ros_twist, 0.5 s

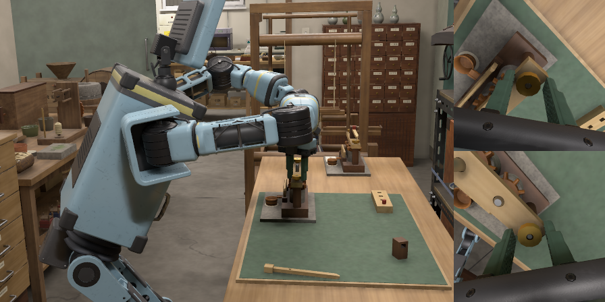R 504 -78 156, -1 -1 -100, 61 -79 0, 38. L 585 117 154, 1 0 -100, 99 13 1, 38. Base. Camera -154 -1716 671, 25 94 -24, 96 -26 -3

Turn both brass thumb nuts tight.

right_twist: {linear: {x: -0.001, y: 0.000, z: 0.000}, angular: {x: 0.00, y: 0.00, z: 0.44}}
right_gripper: {position: 0.000}
left_twist: {linear: {x: 0.000, y: 0.000, z: 0.001}, angular: {x: 0.00, y: 0.00, z: 0.43}}
left_gripper: {position: 0.000}
cmd_vel: {linear: {x: 0.000, y: 0.000}, angular: {z: 0.000}}
